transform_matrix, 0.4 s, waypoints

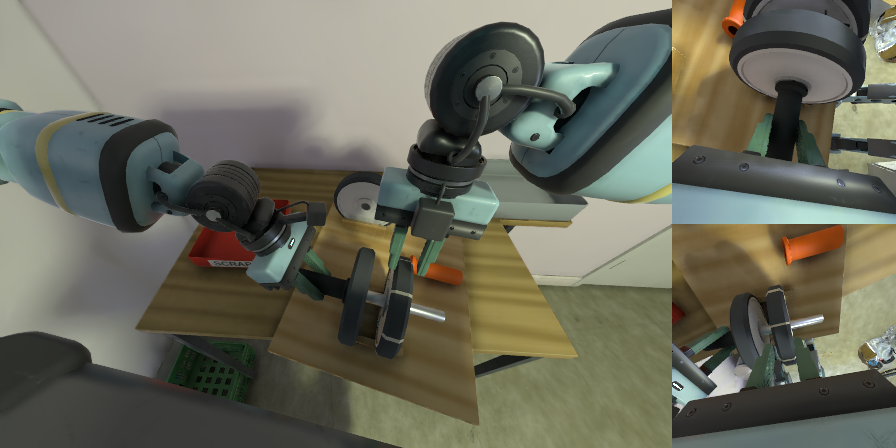R 414 -48 897, -20 1 -98, -8 -100 0, 28. L 404 80 799, -5 -53 -84, -100 8 0, 31. Base. Head 12 49. Camera 233 16 1161, 65 13 -75, 20 -98 0
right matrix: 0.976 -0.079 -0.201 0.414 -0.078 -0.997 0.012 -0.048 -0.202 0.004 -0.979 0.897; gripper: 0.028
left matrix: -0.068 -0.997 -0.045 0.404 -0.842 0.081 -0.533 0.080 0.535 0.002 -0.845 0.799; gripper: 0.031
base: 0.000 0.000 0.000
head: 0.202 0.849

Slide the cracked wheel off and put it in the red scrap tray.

right matrix: 0.976 -0.079 -0.201 0.411 -0.078 -0.997 0.012 -0.046 -0.201 0.004 -0.979 0.884; gripper: 0.042
left matrix: -0.063 -0.997 -0.040 0.405 -0.833 0.075 -0.548 0.080 0.550 -0.002 -0.835 0.799; gripper: 0.000
head: 0.199 0.849
